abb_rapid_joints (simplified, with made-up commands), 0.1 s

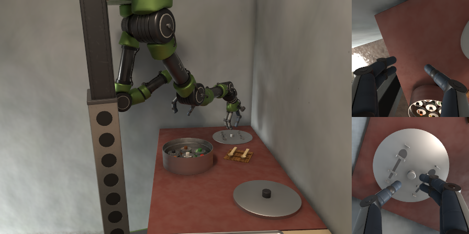R joints -40 33 56 -14 -51 -159, 590 175 870, -1 -2 -100, -92 -40 1, 37, tips 0 -27 146, 12 27 146, -12 26 146. L joints 12 -23 140 21 -95 139, 314 250 963, -14 11 -98, 81 -56 -18, 58, tips 0 38 145, 12 -37 147, -12 -37 147. Torso joints 691. Base. Camera -135 -1310 1448, 24 92 -30, 96 -26 -3
T_ROB_R: MoveAbsJ [-39.7,33.1,55.7,-13.8,-51.4,-159.0], v10, fine, tool0;
T_ROB_R: g_MoveTo 36.8;
T_ROB_R: Set_thumb [0.0,-27.5,145.5];
T_ROB_R: Set_index [11.5,26.6,146.3];
T_ROB_R: Set_middle [-11.5,26.2,146.4];
T_ROB_L: MoveAbsJ [11.7,-23.0,140.3,20.7,-94.9,139.1], v10, fine, tool0;
T_ROB_L: g_MoveTo 58.3;
T_ROB_L: Set_thumb [0.0,38.5,145.2];
T_ROB_L: Set_index [11.5,-37.0,146.6];
T_ROB_L: Set_middle [-11.5,-36.9,146.6];
Set_torso [691.4];
Set_base [0.0,0.0,0.0];

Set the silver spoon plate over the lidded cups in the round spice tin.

T_ROB_R: MoveAbsJ [-39.8,33.2,54.4,-14.1,-49.8,-158.5], v60, fine, tool0;
T_ROB_R: g_MoveTo 36.7;
T_ROB_R: Set_thumb [0.0,-27.6,145.5];
T_ROB_R: Set_index [11.5,27.0,146.3];
T_ROB_R: Set_middle [-11.5,26.1,146.0];
T_ROB_L: MoveAbsJ [11.7,-23.0,140.2,20.8,-94.9,139.1], v10, fine, tool0;
T_ROB_L: g_MoveTo 58.9;
T_ROB_L: Set_thumb [0.0,38.7,145.2];
T_ROB_L: Set_index [11.5,-36.7,146.7];
T_ROB_L: Set_middle [-11.5,-37.3,146.6];
Set_base [-0.1,-0.1,0.0];
